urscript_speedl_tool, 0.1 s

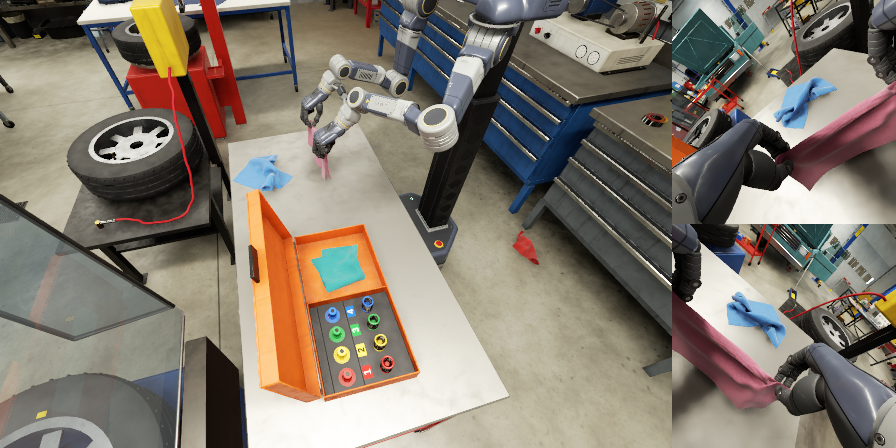R -102 703 1108, -5 100 -2, -95 -5 -31, 1, tips 16 42 122, 24 58 125, 5 58 124, -10 43 56, -22 42 51. L -50 703 910, -5 100 -1, 98 5 20, 0, tips 17 -44 122, 24 -57 124, 5 -53 123, -10 -43 56, -22 -42 51. Base. Camera 817, -1 77 63, 100 1 0

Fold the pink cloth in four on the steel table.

speedl(in_tool([-0.002, -0.072, 0.061, -0.27, 0.00, 0.03]), a=5) # right
rq_move(255) # right
set_thumb([0.000, 0.000, 0.000]) # right
set_index([0.000, 0.000, 0.000]) # right
set_middle([0.000, 0.000, 0.000]) # right
set_ring([0.000, 0.000, 0.000]) # right
set_little([0.000, 0.000, 0.000]) # right
speedl(in_tool([0.002, 0.074, 0.051, 0.21, -0.01, 0.02]), a=5) # left
rq_move(255) # left
set_thumb([0.000, 0.000, 0.000]) # left
set_index([0.000, 0.000, 0.000]) # left
set_middle([0.000, 0.000, 0.000]) # left
set_ring([0.000, 0.000, 0.000]) # left
set_little([0.000, 0.000, 0.000]) # left
set_base([0.000, 0.000, 0.00])
